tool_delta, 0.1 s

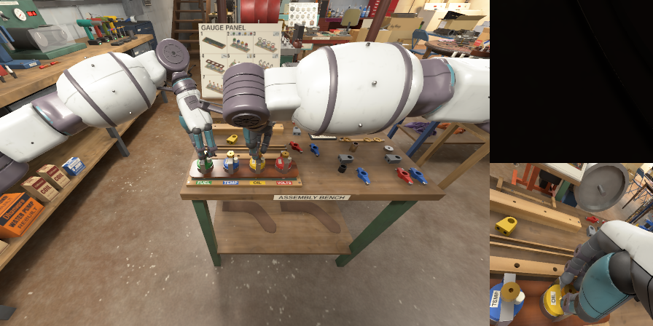R 39 344 425, 1 100 4, 46 -5 89, 14, tips 20 41 153, 34 75 154, 9 75 154. L -131 346 426, 3 100 -3, -62 5 78, 16, tips 22 -38 154, 34 -73 155, 9 -75 154. Base. Head 0 43. Camera 450, 0 68 73, 100 0 0

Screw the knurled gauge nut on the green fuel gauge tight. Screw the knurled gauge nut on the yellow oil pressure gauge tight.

R498500490500502450504t501498500i500502500m500503500 L501498491499498449501t499500499i500499500m500499500 B500500500
